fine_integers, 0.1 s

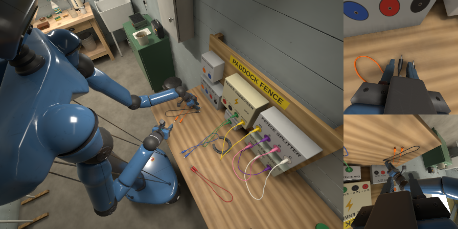R 341 -13 187, 58 58 -57, -71 71 0, 42. L 625 120 29, 47 -19 -86, -38 -92 0, 34. Base. Camera 278 -511 1024, 12 55 -83, 90 -42 -15
34089,-1283,18671,-8482,20483,4477,4210,62522,11966,2873,28801,-5706,7867,3406,0,0,0

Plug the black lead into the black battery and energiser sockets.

34098,-1277,18669,-8483,20480,4479,4210,62564,11933,1985,28940,-5641,7664,6,20,2,2
